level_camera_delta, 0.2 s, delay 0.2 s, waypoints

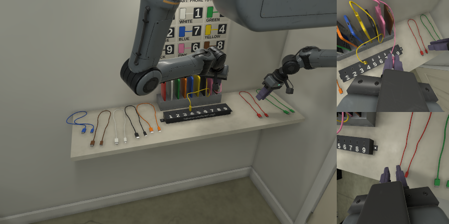R 463 631 1084, -37 91 20, 80 20 56, 20. L 232 532 1047, 24 78 57, 94 -4 -34, 7. Base. Camera 1514, 1 56 83, 100 -1 0

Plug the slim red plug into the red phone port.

R521521497484522480500 L477517493496465504493 B500500500
